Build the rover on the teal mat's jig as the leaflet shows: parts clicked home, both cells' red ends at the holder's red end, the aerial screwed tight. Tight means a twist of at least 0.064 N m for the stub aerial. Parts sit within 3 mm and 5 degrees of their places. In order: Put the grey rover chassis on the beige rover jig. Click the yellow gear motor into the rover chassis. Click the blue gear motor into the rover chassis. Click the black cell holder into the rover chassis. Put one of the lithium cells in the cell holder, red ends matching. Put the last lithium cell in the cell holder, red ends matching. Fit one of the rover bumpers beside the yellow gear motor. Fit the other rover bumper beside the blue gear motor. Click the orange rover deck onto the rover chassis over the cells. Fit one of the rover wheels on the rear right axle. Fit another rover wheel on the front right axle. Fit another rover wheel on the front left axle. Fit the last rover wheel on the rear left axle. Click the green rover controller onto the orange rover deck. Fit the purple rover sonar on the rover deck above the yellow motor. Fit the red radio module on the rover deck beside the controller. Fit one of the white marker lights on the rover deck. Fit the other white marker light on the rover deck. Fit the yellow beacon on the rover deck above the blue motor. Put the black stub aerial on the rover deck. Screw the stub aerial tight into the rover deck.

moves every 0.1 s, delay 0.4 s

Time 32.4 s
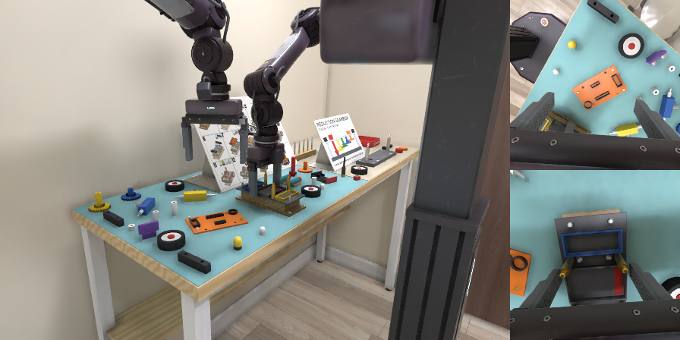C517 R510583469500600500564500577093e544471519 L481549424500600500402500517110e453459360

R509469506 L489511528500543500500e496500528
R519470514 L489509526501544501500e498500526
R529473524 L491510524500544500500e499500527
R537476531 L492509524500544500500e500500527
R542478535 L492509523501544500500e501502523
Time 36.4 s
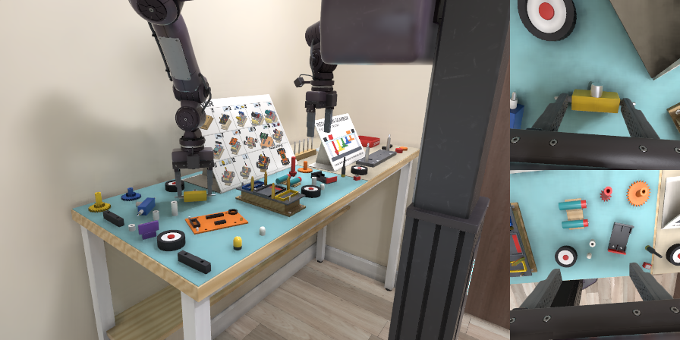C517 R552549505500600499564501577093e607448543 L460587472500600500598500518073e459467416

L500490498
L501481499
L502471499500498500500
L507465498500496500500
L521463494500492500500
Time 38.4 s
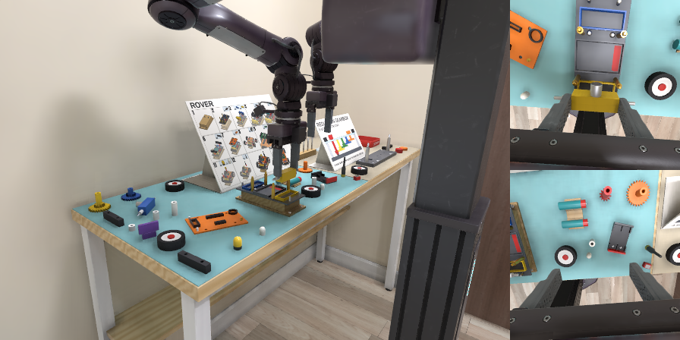C517 R553549505500600499564501577093e607448543 L524568457500600500565501576063e464469424

hold
hold
hold
L500501499
L500503499
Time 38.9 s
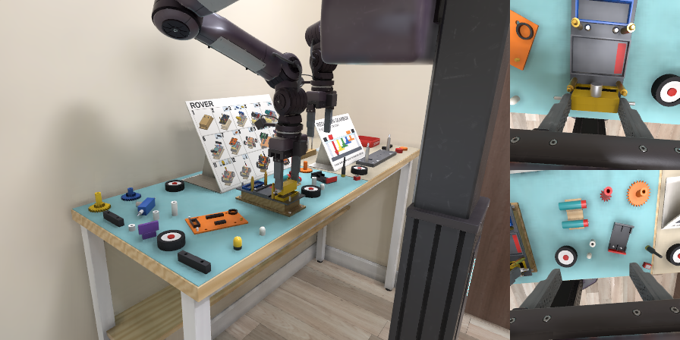C517 R552549505500600499564501577093e607448543 L524574457500600500565500576063e466473425

L500504499
L501504499
L501505499
L500505499
L500505499
L500504498
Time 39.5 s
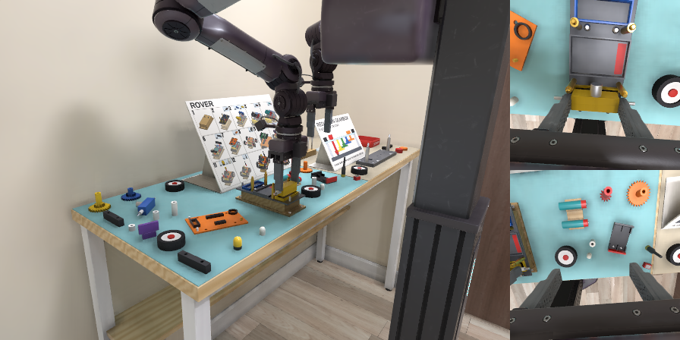C517 R552549505500600499564501577093e607448543 L524576457500600500565500576063e466474425

hold
hold
L500499499500500500500
hold
hold
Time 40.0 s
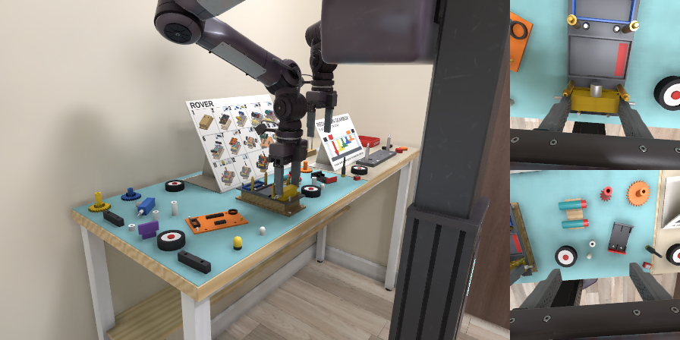C517 R553549505500600499564501577093e607448543 L524578457500600500565500576063e467475425

hold
L500500499500500500514
L500500499500500500510
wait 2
L500499498
L500493498
L499486498500499500500
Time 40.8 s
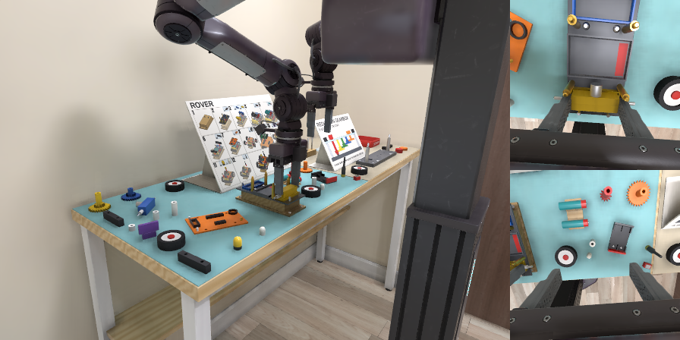C517 R553549505500600499564501577093e607448543 L524578457500600500565500576068e467475425

L496479499500495500500
L490474499500489500500
L475480497500478500500
L460489497500466500505
L455496496500458500500
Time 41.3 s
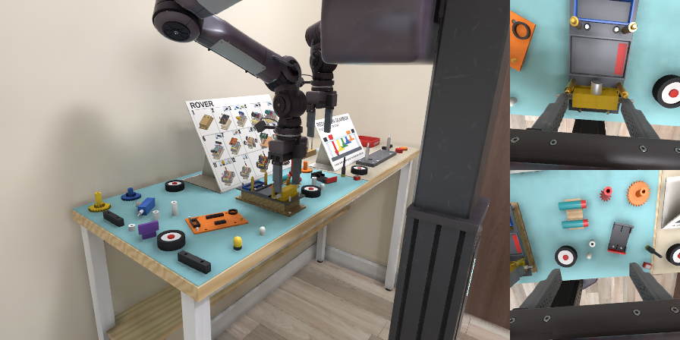C517 R552549505500600499564501577093e607448543 L524575457500600500564500577073e466474424

L456500496500456500500
L460502497500455501500e490499473
L464501498500455501500
L465501498500455500500
L466502497500455500500
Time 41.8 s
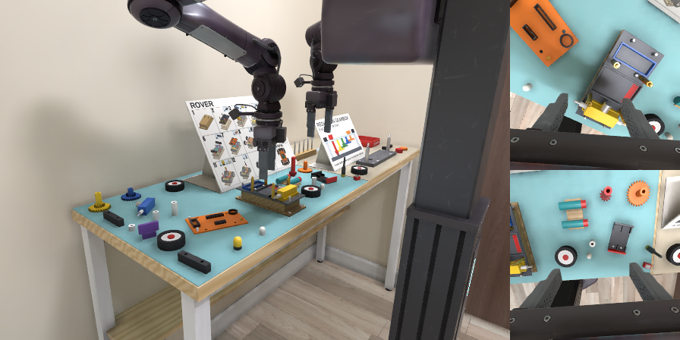C517 R552549505500600499564501577093e607448543 L508567457501600500520500598073e457469411

L466501497500456500500
L467501497500456500500e497501484
L467501497500455500500e498501486
L468500498500455501500e499503488
L468500497500455501500e500503490
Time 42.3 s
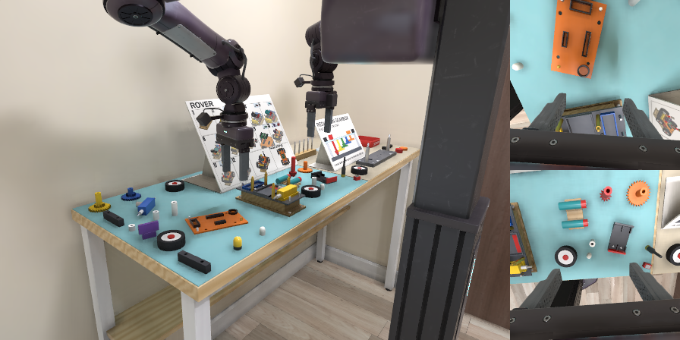C517 R553549505500600499564501577093e607448543 L488568456500600500438500579078e453470397

L468501497500455500500e500503491
L467501497500456500500
L466501498500456500500
L464501498500455500500
L462502497500455500500
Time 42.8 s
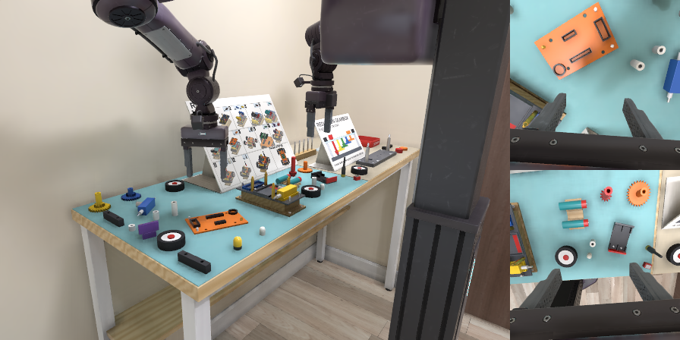C517 R552549505500600499564501577093e607448543 L469568455500600500400500504078e452472389

L461504497500456501500
L459506497500457501500e501502508
L463509498500464501500e502504510
L469512498501472501500e503508511
L482515498501481500500
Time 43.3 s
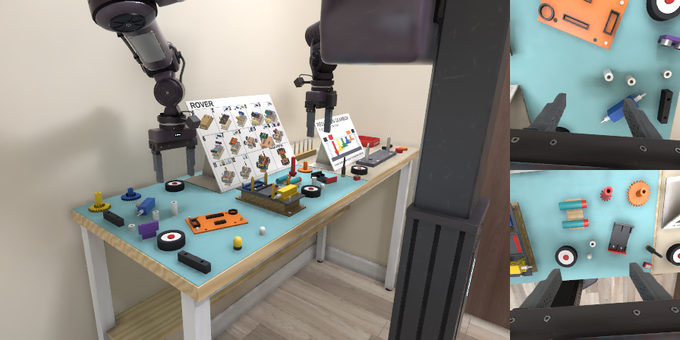C517 R552549505500600499564501577093e607448543 L449569454501600500432500427078e453474385

L492514498500488500500
L498509499
hold
hold
hold
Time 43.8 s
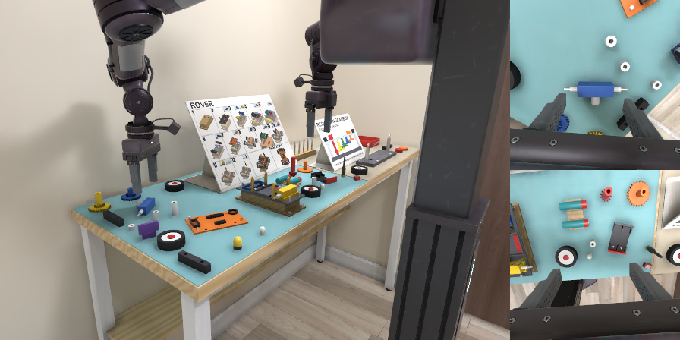C517 R552549505500600499564501577093e607448543 L431576453501600500487500401078e454477389

hold
hold
L501505499500499500495
L502511499
L503516499
L502518499
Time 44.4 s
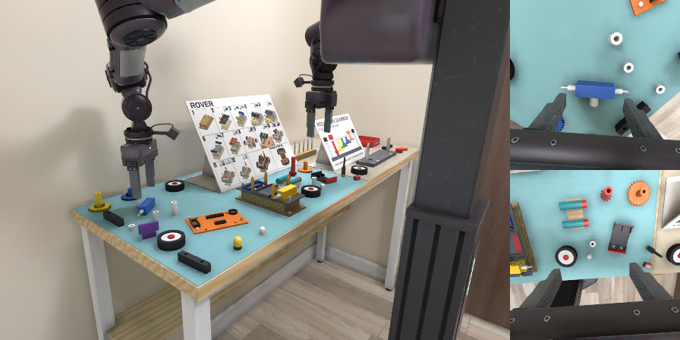C517 R552549505500600499564501577093e607448543 L431578453500600500491500400078e455479390

L501514499
L501507499501500501479
L501503499
hold
hold
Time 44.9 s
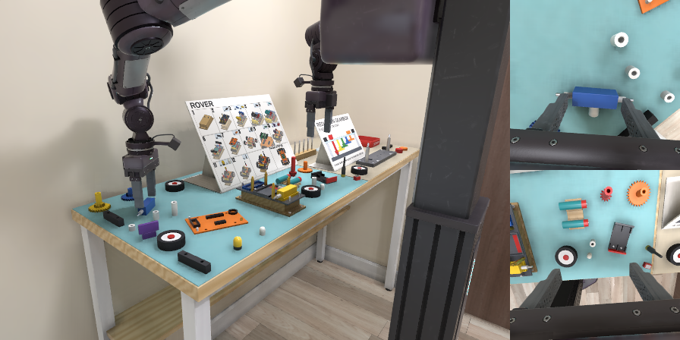C517 R552549505500600499564501577093e607448543 L431586453501600499492499400073e456482392

L501500499
L501492499
L502483499500501500500
L502472499500506500500
L505466500500514500500
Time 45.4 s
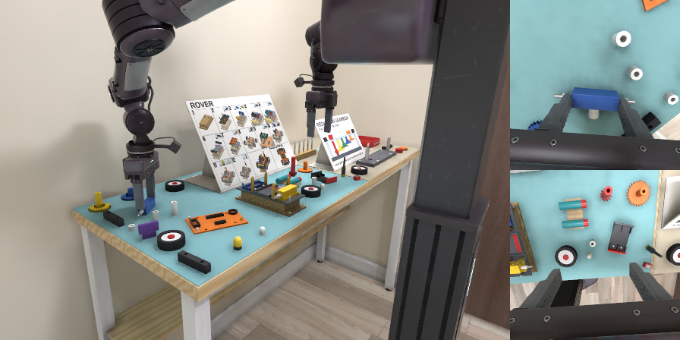C517 R553549505500600499564501577093e607448543 L431586453500600500492500400063e457483392

L515465504500528500500e493480497
L525468507500540500500e493479500
L530476509499545500500
L533485510499546499500
L533491509500547499500
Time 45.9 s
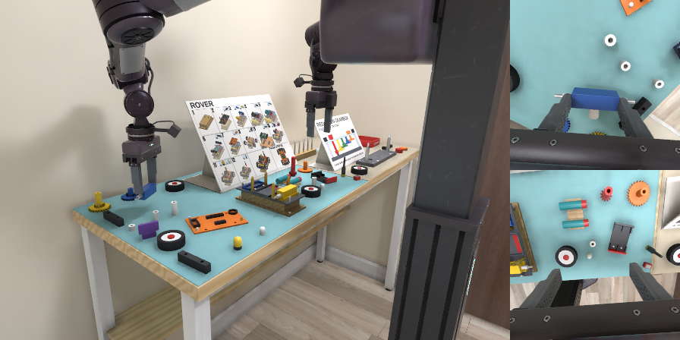C517 R552549505500600499564501577093e607448543 L433574454499600500476500403063e454478388

L531493509500547500500
L530495509500547500500
L530497509500547500500e500492514
L529498509500546500500e501493516
L528498508500547500500e502495517
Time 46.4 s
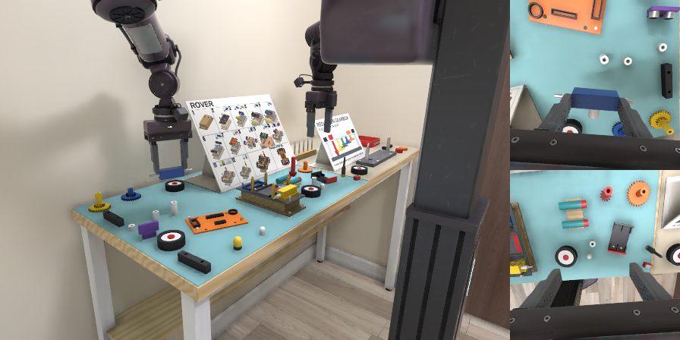C517 R552549505500600499564501577093e607448543 L449564459500600500410500456063e452470389

L528498508500547500500e502494517
L528497508500546500500e502492517
L529497508500547500500
L529498508500547500500
L530498508500546500500
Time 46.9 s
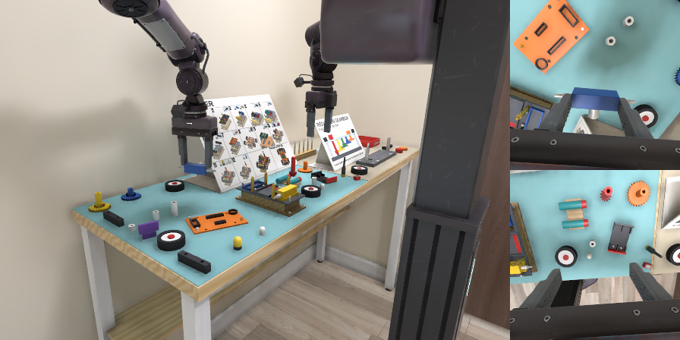C517 R552549505500600499564501577093e607448543 L465563464500600500410500543063e452467396

L531497509500547500500
L533497510500547500500e509492526
L535498510500546500500e511492528
L538501511501545500500e514494530
L538507511501542499500
